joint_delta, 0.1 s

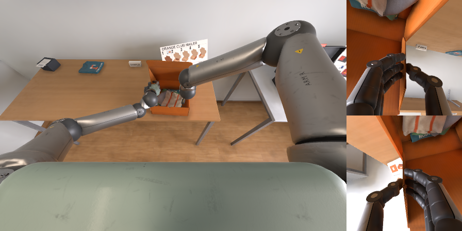R joints 98 12 -126 98 -59 -48 102, 661 -94 1069, 77 -13 -63, 23 97 8, 0, tips 0 -8 144, 23 8 146, 0 9 146, -23 8 146. L joints 43 35 -79 100 30 -65 -27, 679 138 1046, 87 9 -49, -16 98 -9, 0, tips 0 8 144, 23 -7 145, 0 -8 146, -23 -8 146. Torso joints 912. Base. Head 0 60. Camera 122 1 1621, 49 0 -87, 0 -100 0

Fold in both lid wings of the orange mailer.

R462500498510491410509500t500512494i500495498m500496499r500492496 L521501401476624554469500t500489495i500502499m500506497r500507497 B500500500
